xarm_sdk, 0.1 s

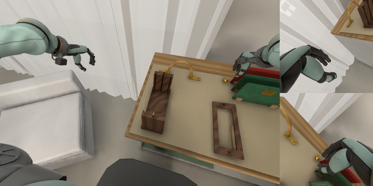R 592 -235 160, 0 0 -100, 100 -1 0, 21, tips 13 22 105, 18 56 105, 3 57 106. L 454 353 188, 1 0 -100, -96 29 -1, 29, tips 13 -19 105, 20 -60 105, 5 -60 105. Base. Head 16 47. Camera 143 23 540, 54 19 -82, 28 -96 -4
right.set_servo_cartesian([591.5, -234.8, 160.4, -179.8, 0.1, 89.5])
right.set_gripper_position(225)
right.move_thumb(12.8, 22.3, 104.6)
right.move_index(17.9, 55.9, 105.0)
right.move_middle(3.2, 56.6, 105.6)
left.set_servo_cartesian([454.2, 353.0, 188.1, -179.2, 0.0, -106.7])
left.set_gripper_position(301)
left.move_thumb(12.8, -18.7, 104.6)
left.move_index(20.1, -59.7, 105.2)
left.move_middle(5.5, -59.8, 105.0)
base.move(0.0, 0.0, 0.0)
head.move(16.4, 46.9)

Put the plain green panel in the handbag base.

right.set_servo_cartesian([602.8, -283.1, 156.1, -179.9, 0.2, 89.4])
right.set_gripper_position(226)
right.move_thumb(12.9, 22.3, 104.2)
right.move_index(17.9, 56.1, 105.0)
right.move_middle(3.2, 56.5, 105.8)
left.set_servo_cartesian([454.2, 353.3, 188.0, -179.2, 0.0, -106.7])
left.set_gripper_position(296)
left.move_thumb(12.9, -18.6, 104.7)
left.move_index(20.0, -59.1, 105.7)
left.move_middle(5.5, -59.7, 105.1)
